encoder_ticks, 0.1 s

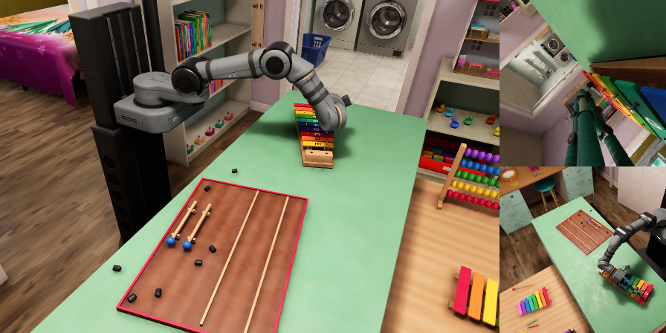R joints -3 -8 65 74 45 100 -81, 573 370 87, -30 92 -25, 8 -23 -97, 16. Torso joints 700. Base. Camera 877 -885 665, -36 73 -58, 89 46 2
2009,1960,2793,2892,2556,3190,1125,16,700,0,0,2048

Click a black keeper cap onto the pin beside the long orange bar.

2008,1960,2817,2869,2550,3194,1122,8,700,0,0,2048
